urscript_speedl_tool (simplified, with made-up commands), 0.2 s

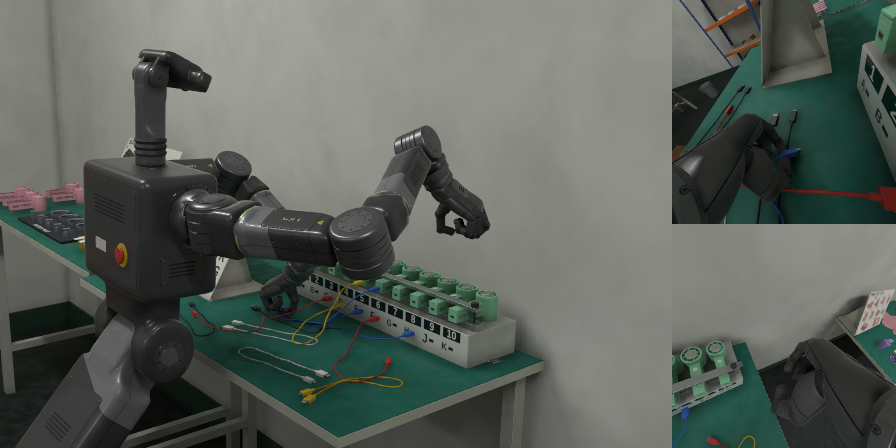R 256 455 1691, -5 96 29, 98 11 -18, 11, tips 17 29 106, 18 66 107, 6 43 74, -10 41 66, -22 39 60. L -129 773 2101, 10 97 21, 91 0 -42, 0, tips 17 -35 106, 19 -54 108, 6 -44 66, -10 -41 58, -21 -40 53. Base. Camera 776, 0 25 97, 100 -1 0

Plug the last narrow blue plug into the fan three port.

right: speedl(in_tool([0.000, 0.000, 0.000, 0.00, 0.00, 0.00]), a=5)
right: rq_move(226)
right: set_thumb([0.000, 0.000, 0.000])
right: set_index([0.000, 0.000, 0.000])
right: set_middle([0.000, 0.000, 0.000])
right: set_ring([0.000, 0.000, 0.000])
right: set_little([0.000, 0.000, 0.000])
left: speedl(in_tool([0.013, -0.001, -0.046, 0.00, 0.00, 0.00]), a=5)
left: rq_move(255)
left: set_thumb([0.000, 0.000, 0.000])
left: set_index([0.000, 0.000, 0.000])
left: set_middle([0.000, -0.005, -0.009])
left: set_ring([-0.005, -0.003, -0.003])
left: set_little([0.000, 0.000, 0.000])
set_base([0.000, 0.000, 0.00])
